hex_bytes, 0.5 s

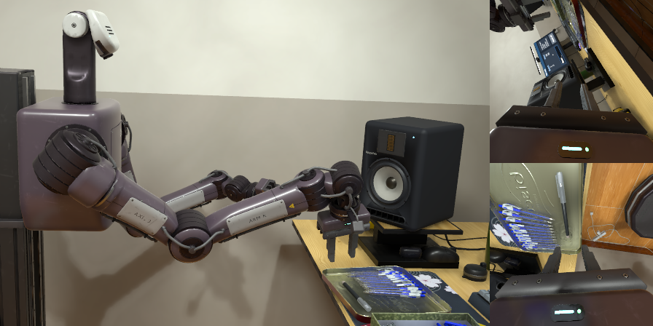R 248 472 1242, 9 94 33, -96 17 -22, 40. L 171 448 1563, 83 5 -55, 28 83 49, 36. Camera 570, 1 21 98, 100 -4 0

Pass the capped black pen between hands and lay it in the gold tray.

7C784078785A81C7E2A22800800800800800800ACA
